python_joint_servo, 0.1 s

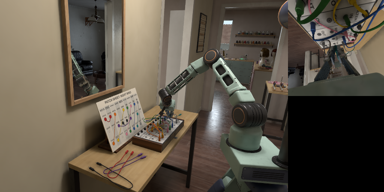R joints 70 49 38 103 -96 62 130, 344 -527 917, -19 -69 -70, 96 -28 1, 11. Torso joints 362. Base. Camera 430 883 1450, 8 -96 -28, -100 -9 3
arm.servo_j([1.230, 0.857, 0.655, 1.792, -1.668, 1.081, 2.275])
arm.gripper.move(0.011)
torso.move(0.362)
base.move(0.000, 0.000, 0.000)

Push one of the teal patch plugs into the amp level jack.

arm.servo_j([1.219, 0.880, 0.639, 1.790, -1.689, 1.074, 2.302])
arm.gripper.move(0.005)
